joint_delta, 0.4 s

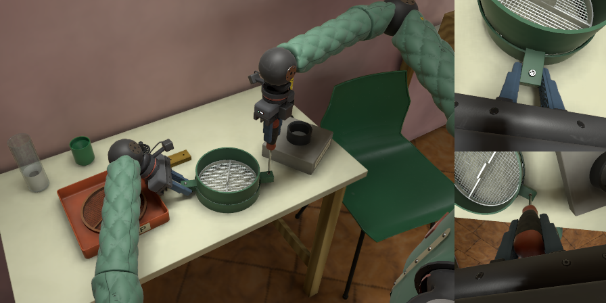R joints 106 43 -90 123 105 -93 85, 603 -102 193, 0 0 -100, -9 -100 0, 28. L joints 72 35 -71 87 119 -92 -83, 775 68 27, -50 -50 -71, -71 71 0, 26. Torso joints 512. Camera 190 665 940, 43 -59 -68, -81 -59 -1

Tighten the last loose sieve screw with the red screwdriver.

R522500470502504523880472 L499503501503501504506474
